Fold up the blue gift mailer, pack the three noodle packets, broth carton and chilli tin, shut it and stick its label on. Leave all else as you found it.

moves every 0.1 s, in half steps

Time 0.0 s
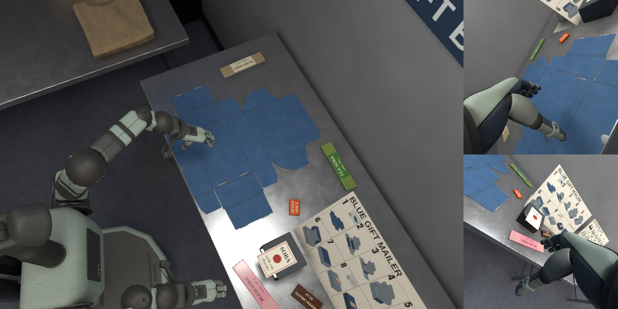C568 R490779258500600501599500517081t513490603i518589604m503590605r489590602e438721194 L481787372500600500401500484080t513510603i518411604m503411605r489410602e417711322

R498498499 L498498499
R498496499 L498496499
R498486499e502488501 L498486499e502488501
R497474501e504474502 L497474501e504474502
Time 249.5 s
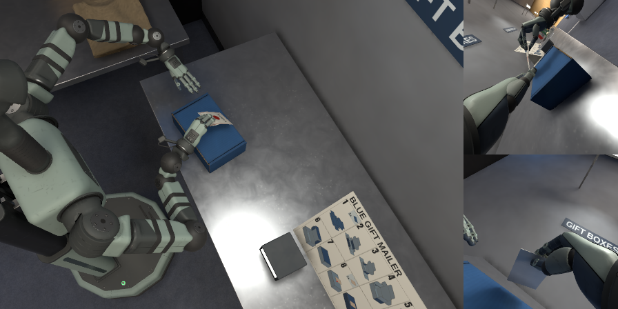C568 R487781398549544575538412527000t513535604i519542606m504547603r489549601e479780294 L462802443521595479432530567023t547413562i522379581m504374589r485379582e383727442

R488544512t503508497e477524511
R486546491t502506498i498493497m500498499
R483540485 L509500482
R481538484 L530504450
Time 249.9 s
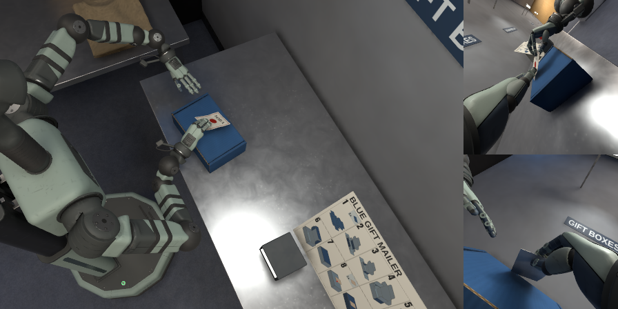C568 R484791397548544576538412527000t513535604i518542605m504546603r489549601e474785294 L463803440521595479432530567023t547413562i522379581m504374589r485379582e383727442

R483536485502500501500i499494497e476526486 L551508422
R484536483e470530484 L560508411e542504482
R487530485e478520490 L557510414
R490516493 L551512422
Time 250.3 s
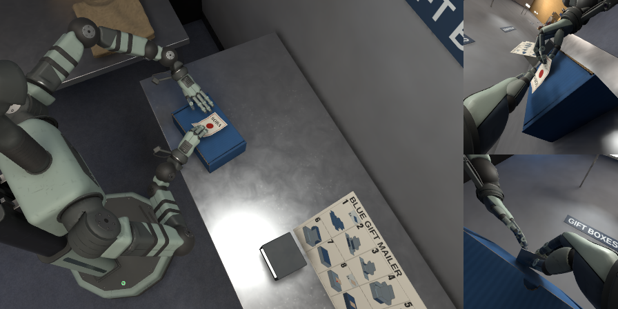C568 R481798395548544576539412527000t513535604i517543605m504546603r489549601e469790292 L476805422521595479432530567023t547413562i522379581m504374589r485379582e392727438

L538520438
L520534467
L505540489
L499534497
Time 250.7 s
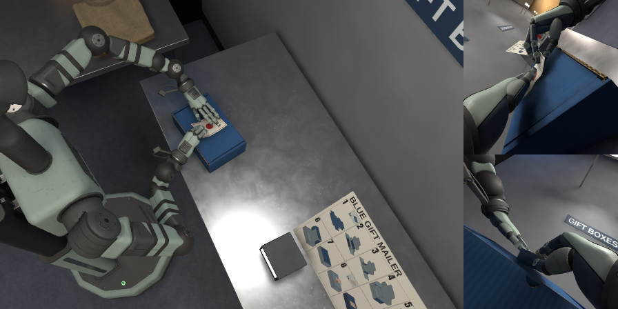C568 R481798395548544576539412527000t513535604i517543605m504546603r489549601e469791292 L480812416521595479432530567024t547413562i522379581m504373588r485379582e398732435

L498524499
R499498497t502503499i500495498m499502501r500501501 L496514498m499498497
Rm499503502
Rt501503499 Li500501501
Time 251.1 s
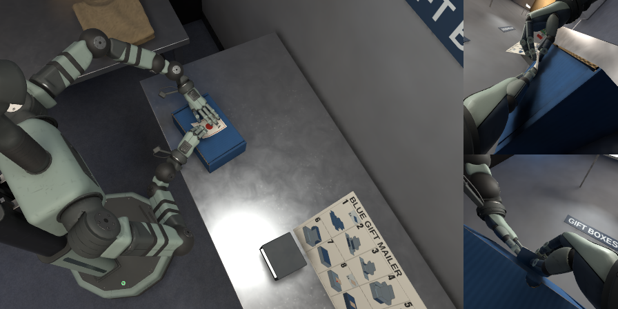C568 R481798395548544576539412527000t513534604i518543605m503547604r489550602e469790292 L480814416522595478433531567025t547413562i522379580m504371585r485378581e398735435

Rt501504499m500501501r500499500
Lm499503502
Li501501502m499501499
R499498497 Lm499501499
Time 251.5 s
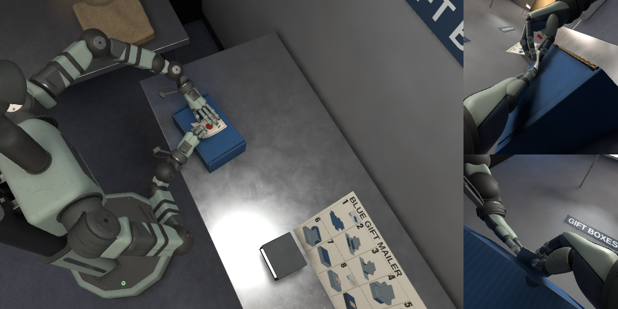C568 R481798395548544576539412527000t513534604i518543605m503548605r489549602e469790292 L480814416523595478433532567025t547413562i522379581m504371585r485378581e398735435

R500498496 Lm499500498
Li500501501m499501498r500501501
Rt500505498r500499500 Lm499503501
Rt500507498i499494498 Li500502501m499502499
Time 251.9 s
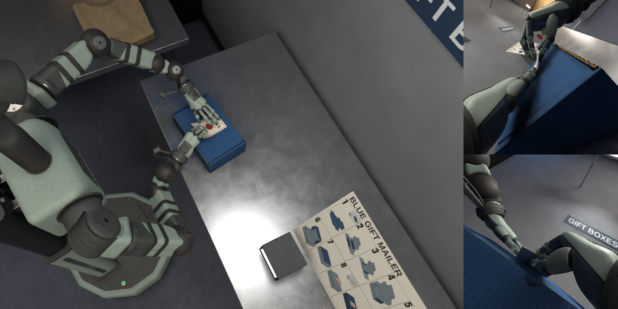C568 R481798394548544576539412527000t514534604i518543605m503548605r489549602e469790291 L480814416522595478433532567025t547413562i522379581m504371584r485378581e398735435

Rt500506498m500499500 Li500502502m499501498r500501502
Rt500503499i500498499 Li500501500m499500498
Rt500499500i501500500m500501500r500501500 Li500502501m500500501
Ri500501500r500502500 Lm500500503r499500500
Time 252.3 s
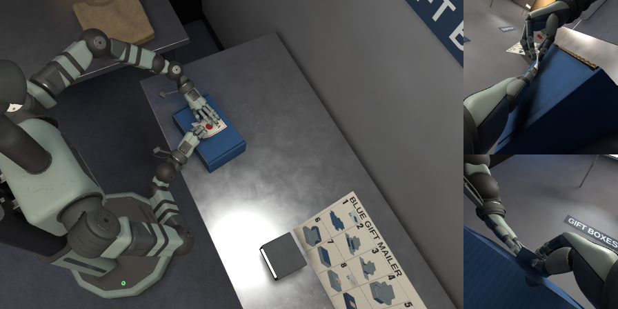C568 R481798394548544576539412527000t513533604i518544605m503548605r489549602e469790291 L480814416522595478433532567025t547413562i522379582m503371583r485378582e398735435

Rt500499500i500501500m500502500 Li501501500m501500502r499501501
Rt500499500i500502500m500502500r500502500 Li501501500m501501503
Rt500498500i500503500m500503500r500503500 Li501501499m501501502r500500501
Rt500495500i500507500m500505500r500505500 Li500501499
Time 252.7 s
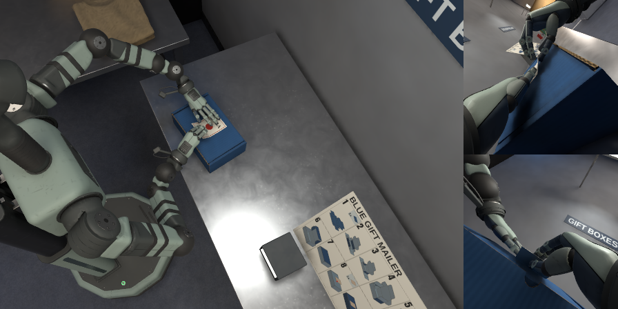C568 R481798394548544576538412527006t513530605i518546605m503551604r489552602e469790291 L480814416522595478432532567025t547413562i523380582m504370584r485377581e398735435

Rt500494500i500507500r500503500 Li500500498
Rt499495499m500502500r500501500 Li500500497m500501502r500502502
Rt499496499i500503500m500500501 Li500499496r500501501
R487496489e493508492 Li500499496m500502503r500501501
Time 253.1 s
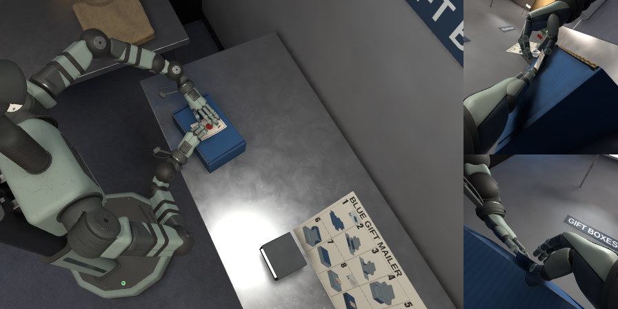C568 R481798394548544576538412527016t513524604i518552605m503553605r489554602e469790291 L480814416523595478433532567025t547413562i523379579m504370584r485378582e398735435

R471492477e481518480 L496506498i500500498r500501501
R452492466t500501500e465528468 Li500500502r499501500
R440494458e451534459 Li500498500
R436500454e444536455 Li500499500r499501500
